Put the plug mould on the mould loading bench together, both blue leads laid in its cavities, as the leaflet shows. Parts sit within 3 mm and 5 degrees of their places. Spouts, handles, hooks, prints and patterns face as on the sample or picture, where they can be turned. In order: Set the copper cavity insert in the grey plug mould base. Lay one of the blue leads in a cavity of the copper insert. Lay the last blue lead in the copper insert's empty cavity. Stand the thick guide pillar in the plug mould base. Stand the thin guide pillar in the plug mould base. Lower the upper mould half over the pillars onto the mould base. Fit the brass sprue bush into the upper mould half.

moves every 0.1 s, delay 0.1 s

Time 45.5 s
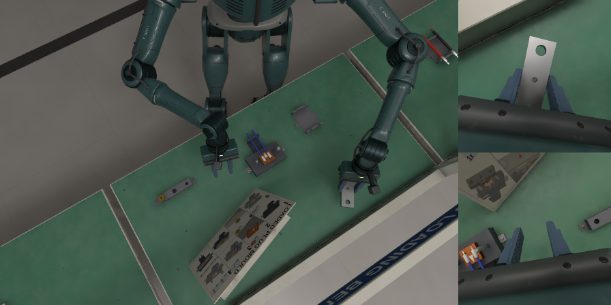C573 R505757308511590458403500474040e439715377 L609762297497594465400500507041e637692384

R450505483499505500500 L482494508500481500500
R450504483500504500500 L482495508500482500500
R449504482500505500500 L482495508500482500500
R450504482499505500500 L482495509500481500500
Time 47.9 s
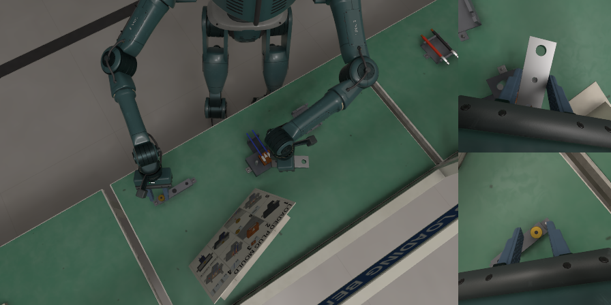C573 R455766288504590456400500491040e426710383 L562754319533594501503500400041e601696367

L480496510500482500500
L480498509500481500500
L480499509500482500500
L480502509500483500500
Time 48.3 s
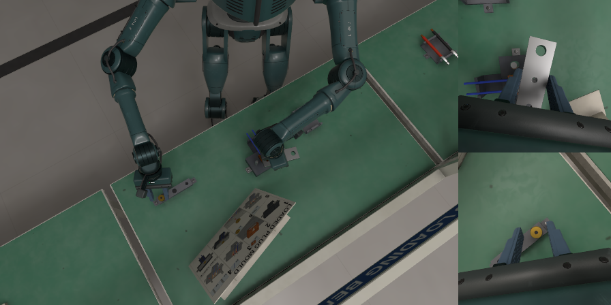C573 R455766288504590456400500491040e426710383 L553754323532594510530500405041e593698366

L482505509500484500500
L487508506500488500500e487511504
L492510504500493500500e490517507
L497507502e494513505
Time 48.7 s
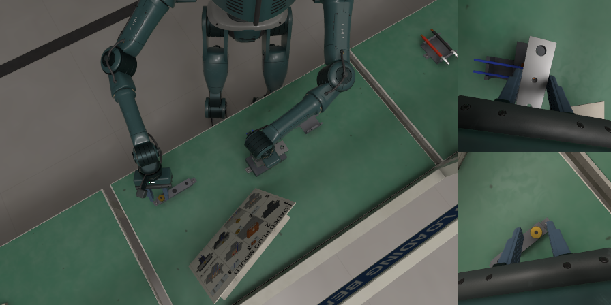C573 R455766288504590456400500491040e426710383 L546756326528594517551500414041e586701367

Le498505502
hold
L499498501500500500500
hold
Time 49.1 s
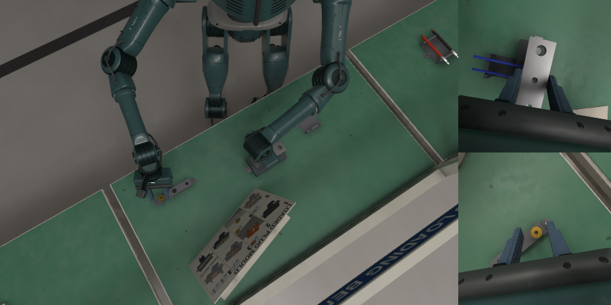C573 R455766288504590456400500491040e426710383 L545759327528594518553500415041e585705368

R500501501
R500503501
R500505500 L500499500
R500505500
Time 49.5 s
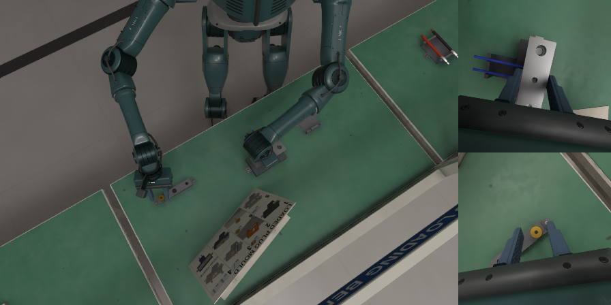C573 R455766288504590456400500491040e426710383 L545759327528594518553500415041e585705368

R500505500 L500500501
R500505500 L499500501
R500506501
R500506501 L499500500
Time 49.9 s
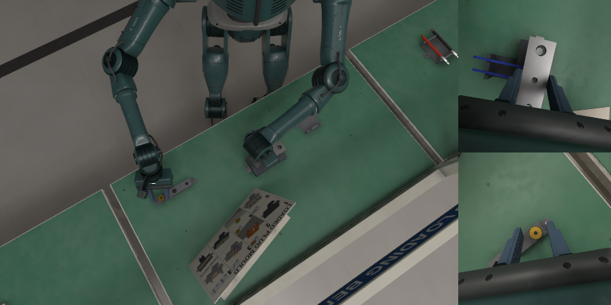C573 R455769288505590456400500491040e427711383 L545760327528594518553500415041e585705368

R500505500 L500500500
R500505500 L500500500
R500506501500500501461 L500500500
L500502500
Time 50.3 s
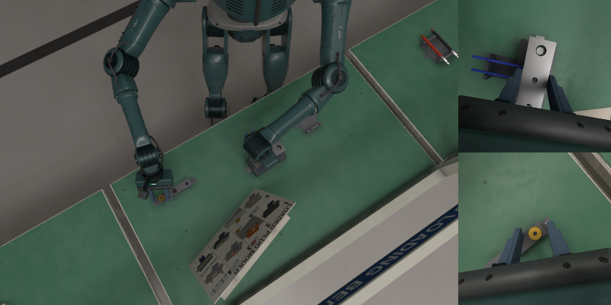C573 R455771288504590456400500491040e427712383 L545760327528594518553500415041e584705369

R500501500 L500503500
L500503500
L500504500
L500504500
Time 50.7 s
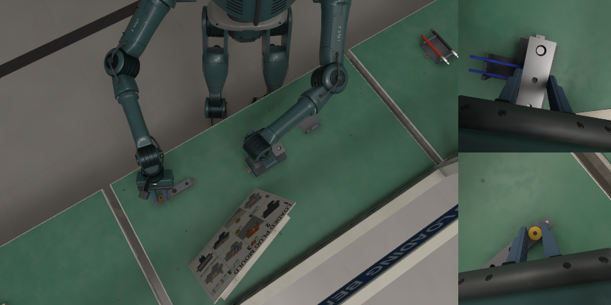C573 R455772288504590456400500491022e428712383 L545762327528594518553501415041e584706369

L499504500
L499503500
L500503500
L500503500
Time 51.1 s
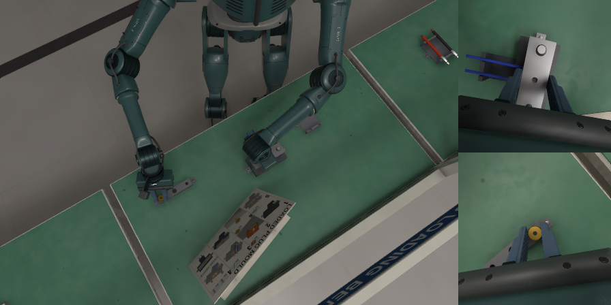C573 R455772288504590456400500491022e428712383 L545765327528594518553500415041e583707369

L500503500
L500504500
hold
hold
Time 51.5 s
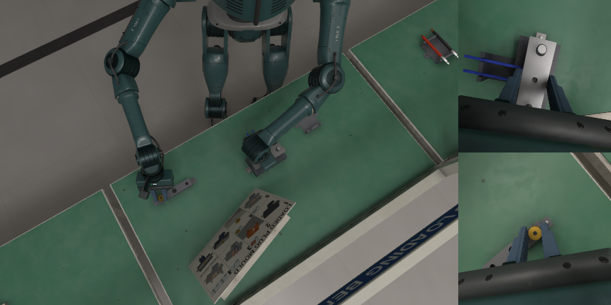C573 R455772288504590456400500491022e428712383 L545766327529594518554500416041e582707369

hold
L500501500
L500500501500500502511
hold
hold
